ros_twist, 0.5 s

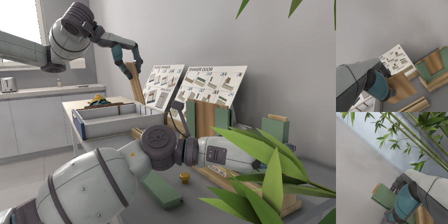R 769 -414 152, 99 -1 -13, -1 -100 1, 63, tips 22 15 153, 30 98 155, 6 98 155. L 626 79 314, 25 0 -97, -97 -1 -25, 1, tips 20 -46 153, 30 -66 154, 5 -69 154. Base. Camera 347 -731 342, 45 87 -21, 88 -47 -4

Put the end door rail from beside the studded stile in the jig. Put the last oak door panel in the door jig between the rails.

right_twist: {linear: {x: -0.027, y: 0.000, z: 0.004}, angular: {x: 0.00, y: 0.00, z: 0.00}}
right_gripper: {position: 0.069}
right_thumb: {thumb_x: 0.000, thumb_y: 0.003, thumb_z: 0.000}
right_index: {index_x: 0.000, index_y: 0.000, index_z: 0.000}
right_middle: {middle_x: 0.000, middle_y: 0.000, middle_z: 0.000}
left_twist: {linear: {x: 0.010, y: -0.027, z: 0.004}, angular: {x: 0.00, y: 0.01, z: 0.00}}
left_gripper: {position: 0.000}
left_thumb: {thumb_x: 0.002, thumb_y: -0.001, thumb_z: 0.000}
left_index: {index_x: 0.000, index_y: 0.000, index_z: 0.000}
left_middle: {middle_x: 0.001, middle_y: 0.002, middle_z: -0.002}
cmd_vel: {linear: {x: 0.000, y: 0.000}, angular: {z: 0.000}}
